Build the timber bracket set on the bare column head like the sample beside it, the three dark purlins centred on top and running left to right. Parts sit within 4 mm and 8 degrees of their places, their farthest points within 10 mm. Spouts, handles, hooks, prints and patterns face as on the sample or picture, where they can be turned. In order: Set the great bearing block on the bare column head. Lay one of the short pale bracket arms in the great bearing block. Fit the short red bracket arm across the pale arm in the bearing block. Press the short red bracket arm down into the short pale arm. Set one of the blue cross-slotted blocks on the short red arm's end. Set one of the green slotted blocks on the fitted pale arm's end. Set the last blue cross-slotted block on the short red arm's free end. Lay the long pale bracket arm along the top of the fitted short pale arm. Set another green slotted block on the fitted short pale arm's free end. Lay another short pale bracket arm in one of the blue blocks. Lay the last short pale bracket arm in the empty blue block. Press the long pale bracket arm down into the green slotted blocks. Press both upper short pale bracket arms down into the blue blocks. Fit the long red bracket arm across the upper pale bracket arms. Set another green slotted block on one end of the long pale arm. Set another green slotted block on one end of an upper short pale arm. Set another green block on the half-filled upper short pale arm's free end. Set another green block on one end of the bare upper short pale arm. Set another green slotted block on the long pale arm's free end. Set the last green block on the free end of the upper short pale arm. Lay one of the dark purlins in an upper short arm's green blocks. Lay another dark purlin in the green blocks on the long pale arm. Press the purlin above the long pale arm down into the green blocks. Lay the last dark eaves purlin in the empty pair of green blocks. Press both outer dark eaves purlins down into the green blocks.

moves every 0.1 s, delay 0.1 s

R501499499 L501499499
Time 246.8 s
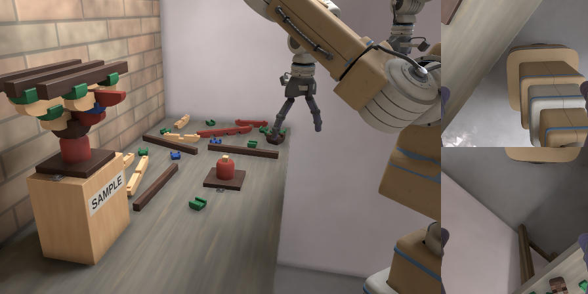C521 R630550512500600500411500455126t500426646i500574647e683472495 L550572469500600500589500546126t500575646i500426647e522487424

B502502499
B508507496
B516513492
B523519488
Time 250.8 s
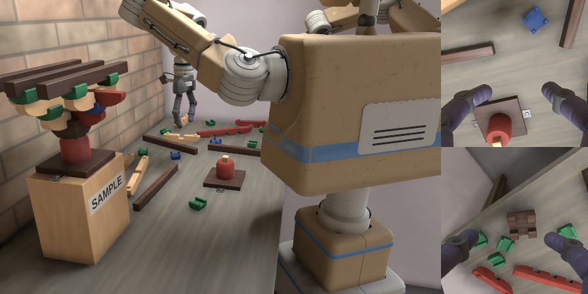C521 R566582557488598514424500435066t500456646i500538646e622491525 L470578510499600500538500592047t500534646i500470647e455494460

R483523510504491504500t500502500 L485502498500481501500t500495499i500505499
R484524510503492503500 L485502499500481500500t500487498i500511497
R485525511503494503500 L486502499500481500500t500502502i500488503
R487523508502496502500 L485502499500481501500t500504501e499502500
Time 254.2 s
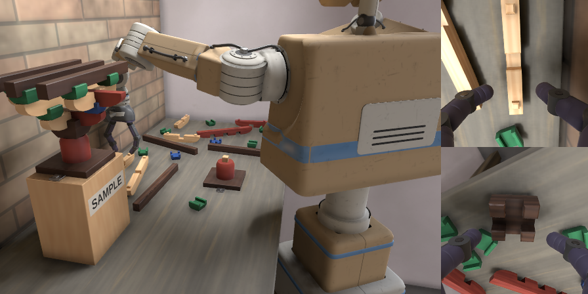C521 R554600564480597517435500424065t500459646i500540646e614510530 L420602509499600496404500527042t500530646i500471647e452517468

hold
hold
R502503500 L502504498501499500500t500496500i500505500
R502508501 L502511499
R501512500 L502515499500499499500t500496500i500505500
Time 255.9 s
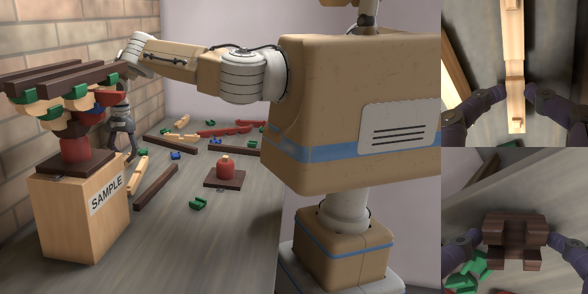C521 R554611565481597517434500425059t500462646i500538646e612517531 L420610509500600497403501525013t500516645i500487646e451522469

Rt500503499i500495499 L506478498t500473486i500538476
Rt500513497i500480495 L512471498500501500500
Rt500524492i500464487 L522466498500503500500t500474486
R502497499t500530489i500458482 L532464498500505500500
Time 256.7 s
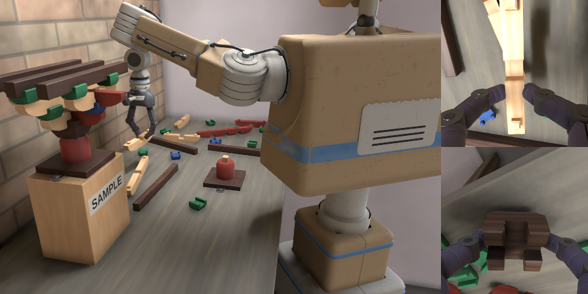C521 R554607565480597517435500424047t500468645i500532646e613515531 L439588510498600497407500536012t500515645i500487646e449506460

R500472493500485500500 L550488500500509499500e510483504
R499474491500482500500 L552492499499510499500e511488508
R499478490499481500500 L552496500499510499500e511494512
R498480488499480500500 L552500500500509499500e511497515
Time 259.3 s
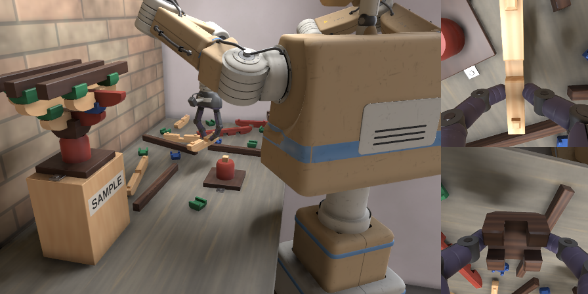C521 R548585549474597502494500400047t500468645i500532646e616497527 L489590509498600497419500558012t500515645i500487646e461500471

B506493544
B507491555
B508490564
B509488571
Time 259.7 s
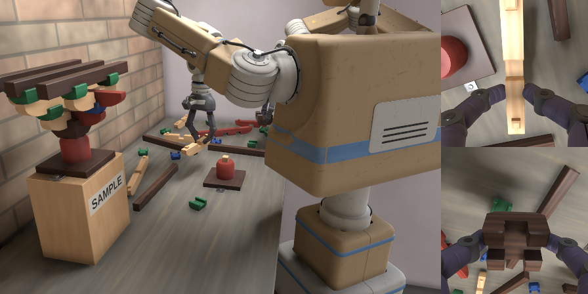C521 R537586548474597498506500400047t500468645i500532646e607497534 L483590501499600497412500548012t500515645i500487646e460500459

B509488574
B509487577
B510487581
B510487579
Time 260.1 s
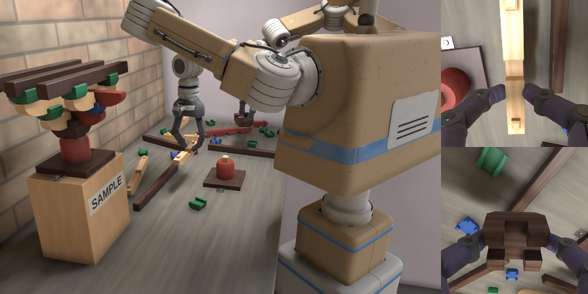C521 R518585541475597493528500404047t500468645i500532646e589497544 L475590484499600497404500527012t500515645i500487646e461500438

B510487578
B510488574
B509489567
B508490560
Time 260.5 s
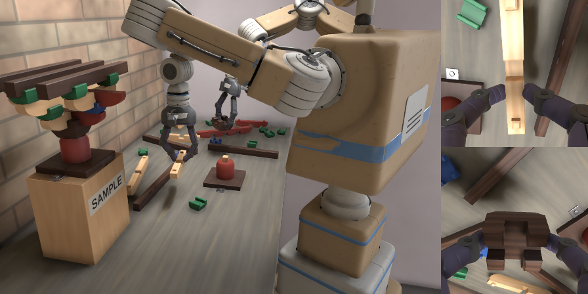C521 R499585531478597488549500413047t500468645i500532646e568497549 L471590465500600497400500505012t500515645i500487646e468500418

B506492551
B505493541
B504495530
B502497519
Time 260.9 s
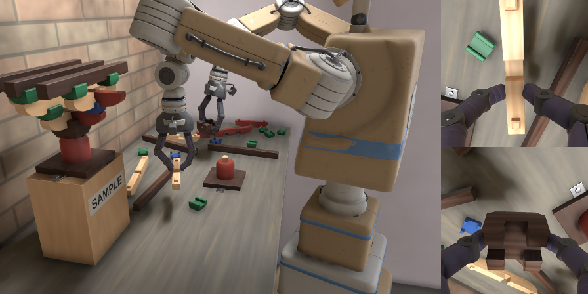C521 R488585521480597484562500421047t500468645i500532646e553497550 L470590452501600497401500489012t500515645i500487646e475500405

hold
hold
hold
hold
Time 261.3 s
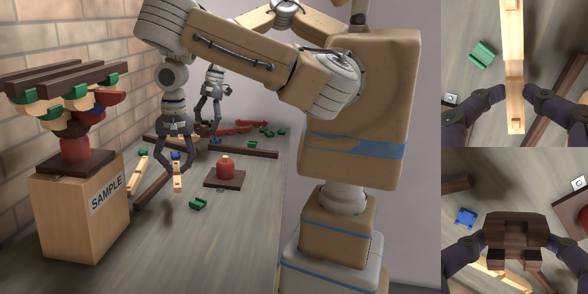C521 R486585519480597484564500424047t500468645i500532646e550497550 L470590449501600497401500486012t500515645i500487646e477500402

R504498496
R507497490500498500500
R511496482500495500500
R513495477500491500500
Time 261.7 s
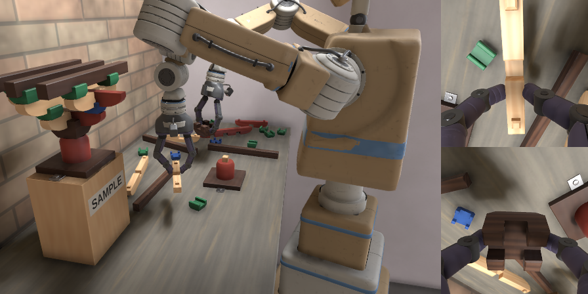C521 R487585517481597483565500424047t500468645i500532646e550496549 L470590449501600497401500486012t500515645i500487646e477500402

R514495475500487500500
R514495475500484500500
R513496476499483500500
R513496477499482500500
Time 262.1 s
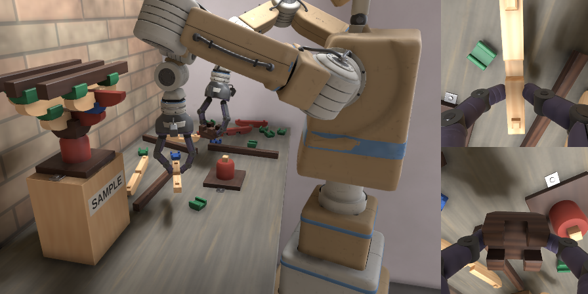C521 R492584506484597481577500437047t500468645i500532646e550494546 L470590449501600497401500486012t500515645i500487646e477500402

R513497478500483500500
R513498477500482500500
R514499475499482500500
R515501473499484500500
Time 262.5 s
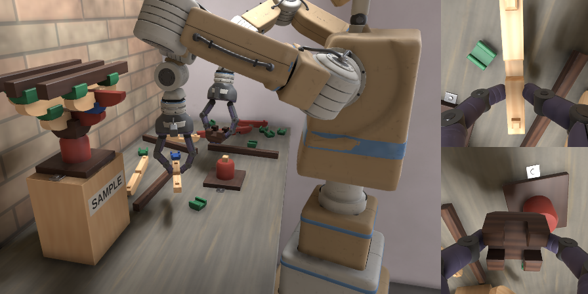C521 R497583496489597477591500459047t500468645i500532646e550493542 L470590449501600497401500486012t500515645i500487646e477500402

R513504476500488500500
R510507482500493500500
R507507490499496500500
R504506496
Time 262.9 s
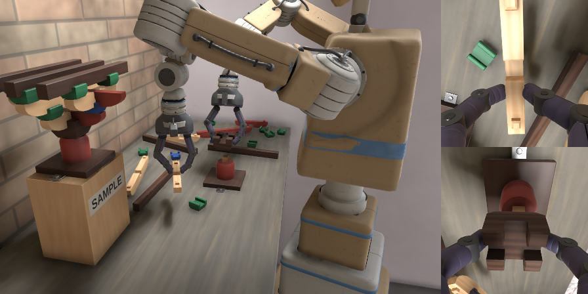C521 R502585486494597475597500476047t500468645i500532646e548494537 L470590449501600497401500486012t500515645i500487646e477500402

R502503500500500500500
hold
hold
hold
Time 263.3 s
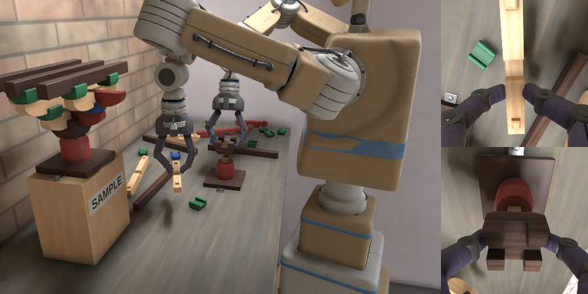C521 R503587485494597475597500477047t500468645i500532646e547495537 L470590449501600497401500486012t500515645i500487646e477500402

R501503501
R501508502499501500500
R501511501e497507500
R501512501
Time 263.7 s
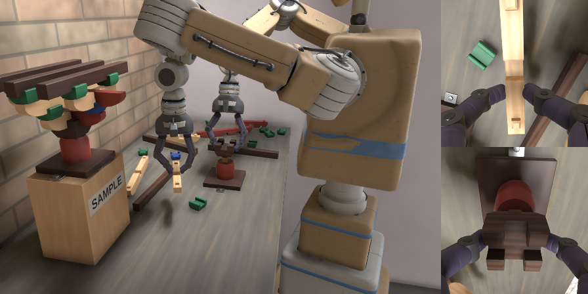C521 R502590485494596474597499476047t500468645i500532646e547496537 L470590449501600497401500486012t500515645i500487646e477500402

R501510500
R502508501
R502509501
hold
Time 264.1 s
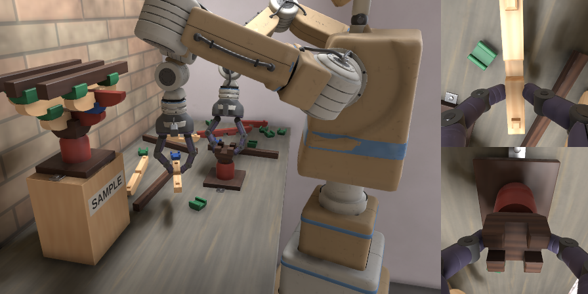C521 R502592485494596474597500476047t500469645i500532646e546498537 L471590449501600497401500486012t500515645i500487646e477500402

hold
hold
R502507501
R502510501
R502512500
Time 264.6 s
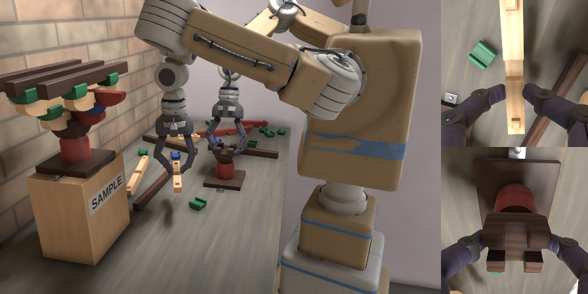C521 R502593485494596473597499476047t500469645i500532646e546499537 L470590449501600497401500486012t500515645i500487646e477500402

R502512500
R502511501
R502509501
hold
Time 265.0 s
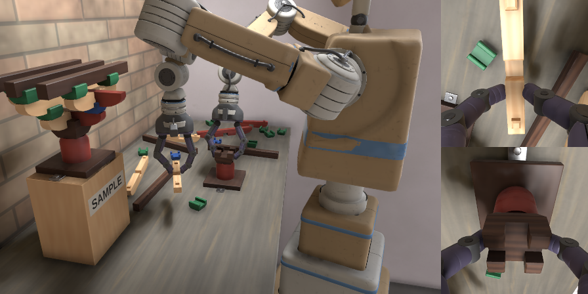C521 R502596485494596473597499476047t500469645i500533646e545500537 L470590449501600497401500486012t500515645i500487646e477500402

hold
R502503501t500515496i500476494 L503496502
R503498501t500499500i500499500 L505492505
R503497501t500498500i500501500 L508487509500501500500e505489509
Rt500496500i500503500 L511484512500502500500e508483512
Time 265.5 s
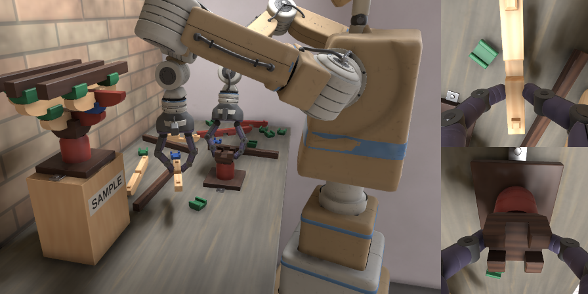C521 R502595485494596474597499476049t500468645i500534646e545500537 L471589450501600497401500486012t500515645i500487646e477500403

Rt500493500i500507500 L516480517500503500500e509483516
R502498500t500491501i500507501 L518478520500504500500e509485518
R501492500t500494501i500504501 L519479522500506500500
R501486500t500498501 L519481522500507500500
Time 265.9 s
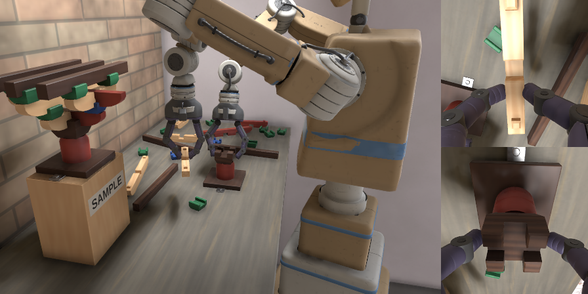C521 R503595486494596474597499476062t500461645i500540646e545500537 L477582457500600497400500490012t500515645i500487646e481493408

R501480502 L520483523500508500500
R503477507500499500500 L521485524500508500500
R506478523500497500500 L521488525500508500500
R509480539500495500500 L522489526500509500500
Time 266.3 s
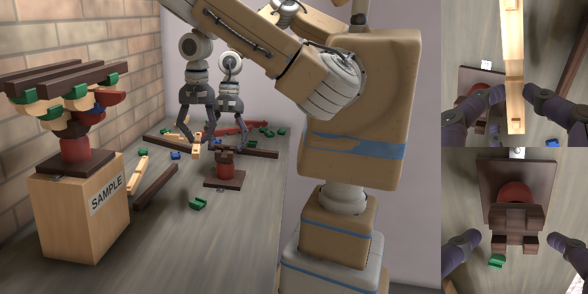C521 R503588487494596474597499477066t500459646i500541647e547495538 L484575466500600497400500501012t500515645i500487646e485488417

R511485548501492499500 L521493525500508500500
R511489551502489498500e516487521 L522495526500508500500
R511491549502485498500 L522499525500507500500
R510493547503483498500 L522502525500507500500
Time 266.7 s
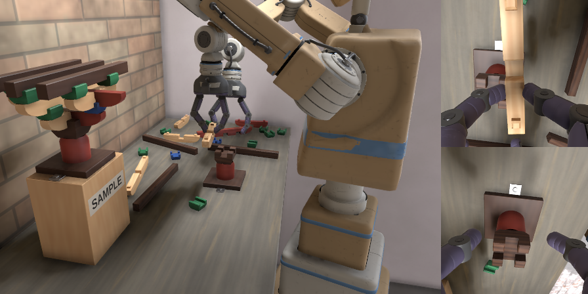C521 R507582505498597475599499488066t500459646i500541647e555489549 L493572477499600496401500514012t500515645i500487646e490486427

R509496543503483497500e505501511 L520508523501505500500
R508497541504483498500e501505510 L518511521501504500500
R509499539504482498500e500506508 L514512516
R508499536504482498500e499504503 L509511509500501500500
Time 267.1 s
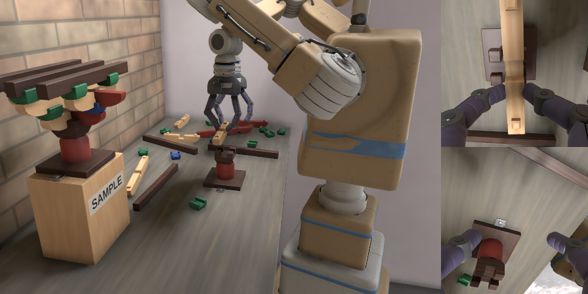C521 R511580525507597479599496513066t500459646i500541647e558488555 L501575488499600496402500522012t500515645i500487646e495488438

R508500535504481498500e498505501 L505509503
R508500533504481499500e497505501 L502505501
R508501533504481499500e497506502 L501502499
R507501533505481500500e497506502 L501500499
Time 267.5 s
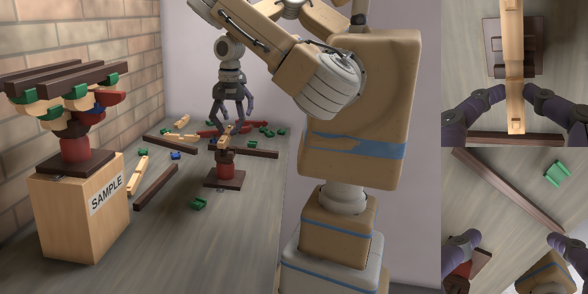C521 R514580541514598486592492538066t500459646i500541647e559489557 L504580491499600496403500522012t500515645i500487646e496491442

R508502532505482500500e497506503
R508503532505481500500e498507505
R508503533504481500500e499508507
R508504532504481500500e501509509
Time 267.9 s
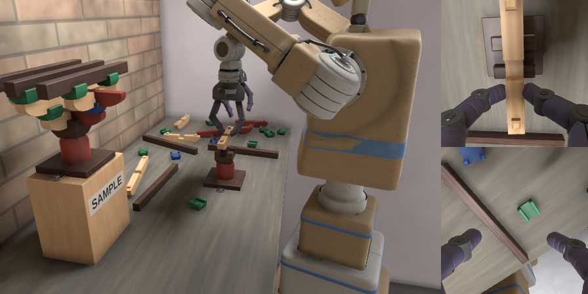C521 R517581555516599497578489561066t500459646i500541647e559491560 L504580491499600496403500522012t500515645i500487646e496491442

R508505532504482501500e502507510
R508505534504481501500e505505511
R509506535504482501500e506506513
R509507535504482501500e508507515
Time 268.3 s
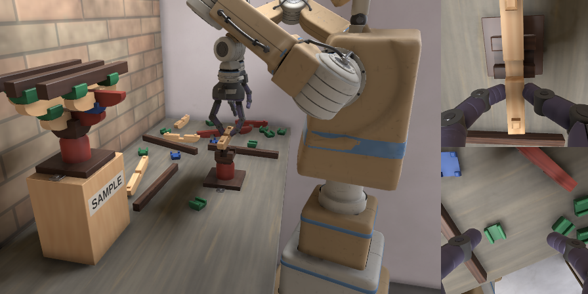C521 R520584570515599506559486580066t500459646i500541647e562493565 L504580491499600496403500522012t500515645i500487646e496491442

R509508536504482502500e510509518
R509509539504482502500e512511519
R510511542504483502500e514515521
R510514543503484502500e515518522
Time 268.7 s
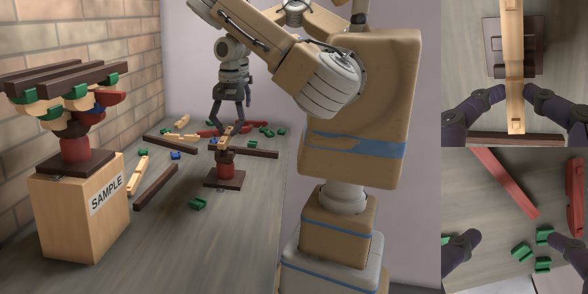C521 R524588587511598514537483591066t500459646i500541647e567496573 L504580491499600496403500522012t500515645i500487646e496491442

R511517546503486502500e515521522
R510518545503488502500e512522519
R509518538502492502500e507522514
R507518529501496501500e503521509
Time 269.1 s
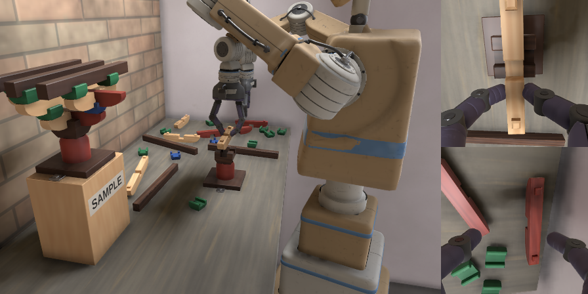C521 R528596606505598519518480596066t500459646i500541647e573504582 L504580491499600496403500522012t500515645i500487646e496491442

R504513516501498501500e499514504
R501506506
hold
R501499499
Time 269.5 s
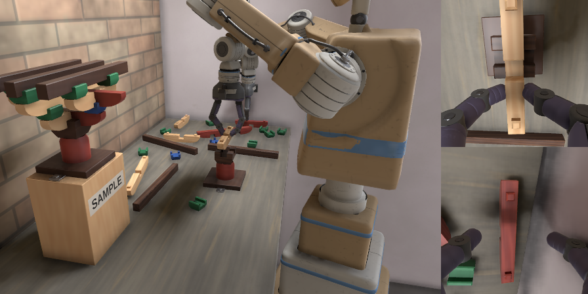C521 R530602615503598520514480597066t500459646i500541647e575510585 L504580491499600496403500522012t500515645i500487646e496491442

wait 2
Ri500501500
hold
R500498497 L500499497
hold
R500498497
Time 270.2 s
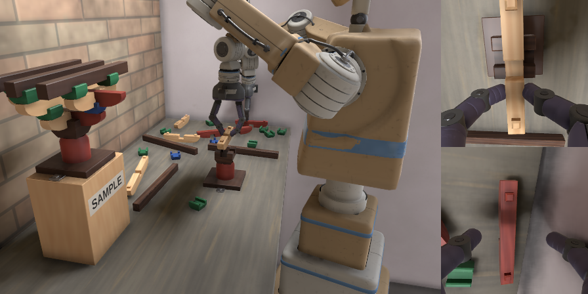C521 R530602615503598520514479597065t500459646i500540647e575510585 L504580490499600496403500522012t500515645i500487646e496491442

hold
hold
R501502498t500503500i500497500 L501504498499501499500
R501508499501500499500t500512500i500488500 L501509498
R501513499t500512500 L500511499499501499500
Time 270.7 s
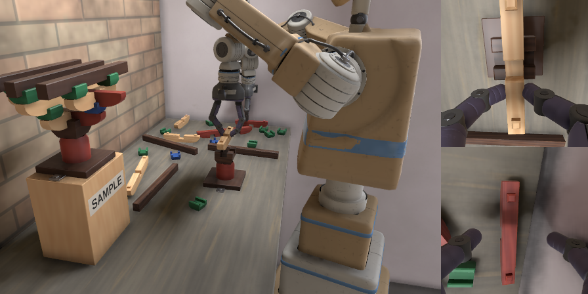C521 R529602615503598520514479597065t500459646i500540647e575510585 L504581490499600496403500523012t500515645i500487646e495492442

R501515498t500512500i500488500 L500510499
R501513498t500504499i500494499 L501509498
R501509498t500514496i500480494 L501508498
R501504499t500505499i500493499 L501507498
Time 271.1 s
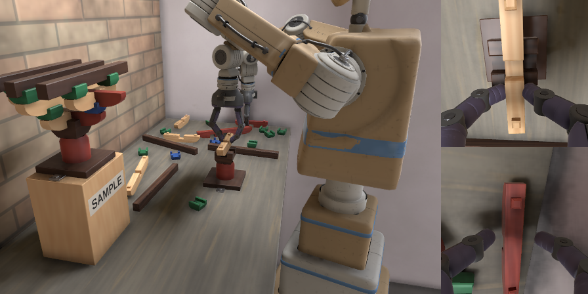C521 R529609615504598521514479597038t500473646i500527647e573514585 L504585490500600495403502524012t500515645i500487646e495495443

Rt500513496i500483494 L501505498
Rt500496502i500506503
Ri500508503 L500500499
Rt500493503i500510504
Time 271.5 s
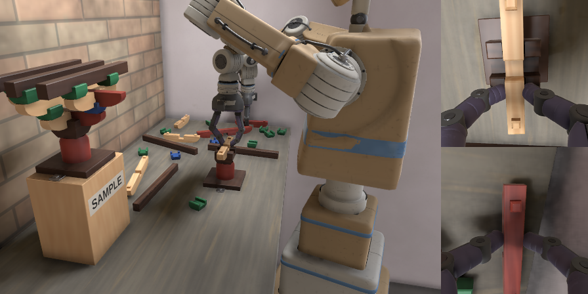C521 R530611615504598521514479597017t500482644i500515644e573515585 L504588490500600495403501524012t500515645i500487646e494496444

Rt500497501i500505501
Rt500505500i500495500 Lt500480490i500530484
L501499498t500493497i500511496
Rt500506500 Lt500501500i500499500
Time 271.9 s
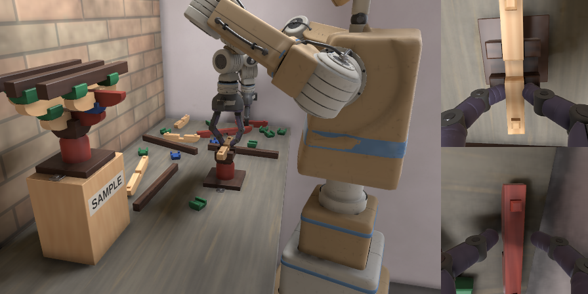C521 R530610615504598521514479597030t500477646i500523647e573515585 L504588490500600495403502524012t500515645i500486646e494496444

Rt500505500i500494500 Lt500503500i500497500
Rt500505500i500495500 Lt500504500i500495500
Rt500506500i500494500 L500499499t500506500i500493500
R501497498t500506497i500491496 L500498499t500507501i500493500
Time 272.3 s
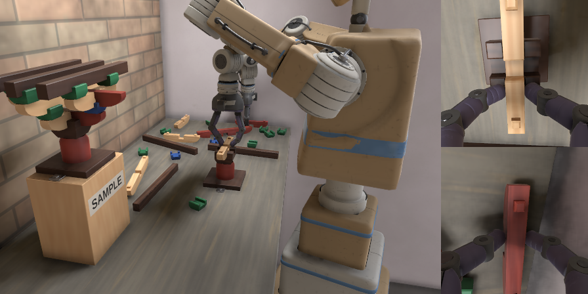C521 R529610615504598521514479597017t500484647i500517647e573515585 L504588490500600495403502524018t500518645i500484646e494496444

R501492498t500516492i500475488 L501494498t500506501
R501486497t500525486i500463477 L501490498i500499500
R501480493t500528485i500462476 L501487497t500499500
R502475486500502500500i500462476 L501485494t500497500
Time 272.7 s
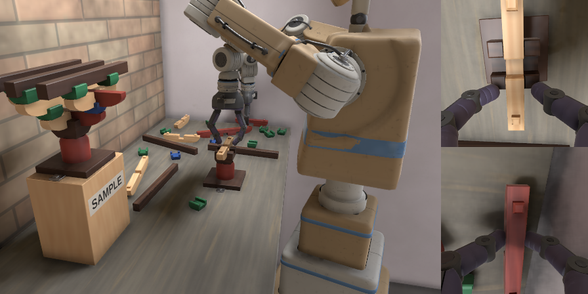C521 R530608615503598521514479597013t500485646i500514646e573513585 L504586490500600495403502524031t500525646i500477646e494495443

R504473472500506500500t500528485i500462477 L502483485502499500500e497487484
R505472460500510500500 L503480476503499500500
R506476456500514499500 L503482473503500500500
R505480456499517499500 L503485476503500500500
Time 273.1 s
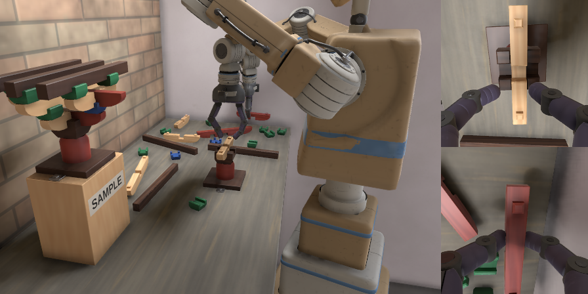C521 R530598605504598521521478595012t500486646i500514646e576506584 L504579485500600497403501523028t500522646i500478646e493490436

R505484458499519499500e491490490 L502490482
R505487461499519500500e488486486 L502493488
R505489464500519500500e489483484
R505489466500519499500e489487485 L501498497
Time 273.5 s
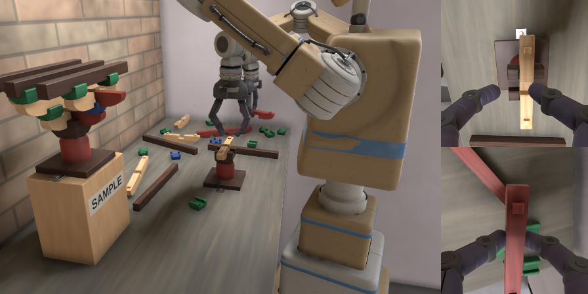C521 R532591588510598519545479587012t500486646i500514646e574500581 L505575477500600500403500523028t500522646i500478646e490487428

R504490467499519499500e490491487
R503491468499519500500e491490487
R504491469500518500500e492491488
R504491469500519500500e492492488
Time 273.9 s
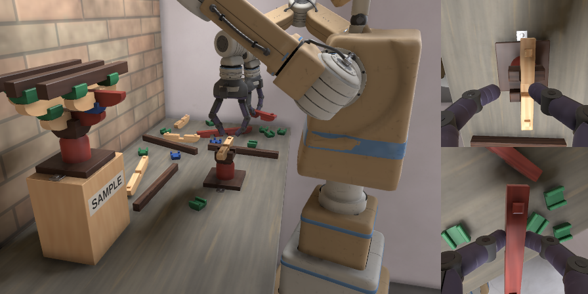C521 R534587574514598515567479571012t500486646i500514646e571495575 L505575477500600500403500523028t500522646i500478646e490487427

R504492470499519500500e493492488 L501499499
R504492469499519500500
R505492469500519499500
R504492470500518499500e494496491
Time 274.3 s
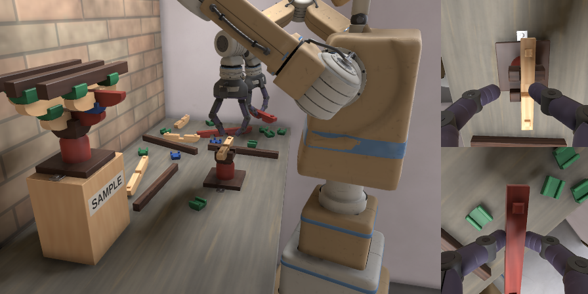C521 R535584561518598511584479551012t500486646i500514646e568491571 L505575477500600500403500523028t500522646i500478646e490487428

R504492469500519500500e495493489
R504492467500519500500e495495491
R505492466499519500500e494500493
R505492465499518500500e494501494
